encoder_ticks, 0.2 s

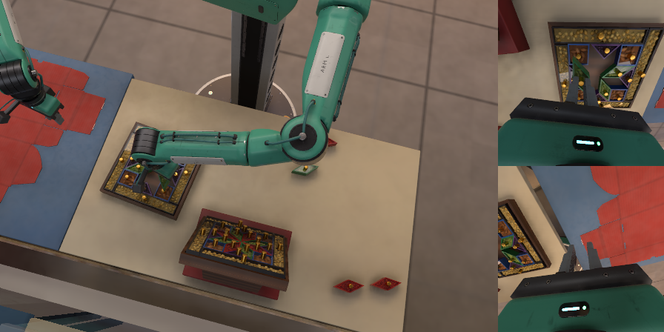R joints 83 66 -107 103 -98 68 -136, 532 -407 152, 0 0 -100, -8 -100 0, 24. L joints 73 8 -99 80 75 -76 66, 560 -57 109, -1 0 -100, -16 -99 0, 11. Torso joints 789. Base. Camera 806 247 1139, -33 -7 -94, -35 93 5
2997,2794,826,3216,929,2818,497,24,2881,2138,916,2962,2906,1181,2802,11,789,0,0,2048

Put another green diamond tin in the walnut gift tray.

2997,2794,826,3217,929,2818,497,24,2873,2083,921,2882,2908,1187,2791,0,789,0,0,2048
